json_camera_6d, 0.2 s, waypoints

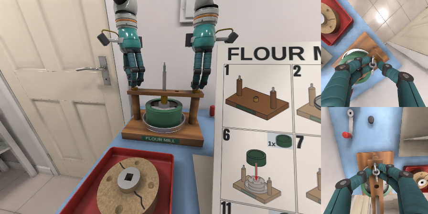R 117 -77 340, 2 91 41, -15 40 -90, 13, tips 0 -15 146, 12 14 146, -12 16 147. L -93 -89 368, 2 92 40, -59 -31 74, 13, tips 0 14 146, 12 -16 147, -12 -16 146. Base. Head -14 24. Camera 1065, 0 -91 -41
{"right": {"position": [0.117, -0.077, 0.340], "rotation": [0.989, 0.047, -0.144, -0.150, 0.405, -0.902], "gripper": 0.013, "thumb": [0.000, -0.015, 0.146], "index": [0.012, 0.014, 0.146], "middle": [-0.012, 0.016, 0.147]}, "left": {"position": [-0.093, -0.089, 0.368], "rotation": [-0.806, 0.249, -0.537, -0.592, -0.314, 0.742], "gripper": 0.013, "thumb": [0.000, 0.014, 0.146], "index": [0.012, -0.016, 0.147], "middle": [-0.012, -0.016, 0.146]}, "base": [0.000, 0.000, 0.000], "head": [-0.250, 0.420]}

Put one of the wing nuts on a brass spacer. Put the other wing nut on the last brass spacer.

{"right": {"position": [0.117, -0.076, 0.337], "rotation": [0.989, 0.047, -0.144, -0.150, 0.406, -0.902], "gripper": 0.039, "thumb": [0.000, -0.031, 0.145], "index": [0.012, 0.032, 0.146], "middle": [-0.012, 0.032, 0.146]}, "left": {"position": [-0.092, -0.089, 0.365], "rotation": [-0.804, 0.252, -0.538, -0.594, -0.317, 0.739], "gripper": 0.040, "thumb": [0.000, 0.031, 0.146], "index": [0.012, -0.032, 0.147], "middle": [-0.012, -0.032, 0.146]}, "base": [0.000, 0.000, 0.000], "head": [-0.240, 0.420]}
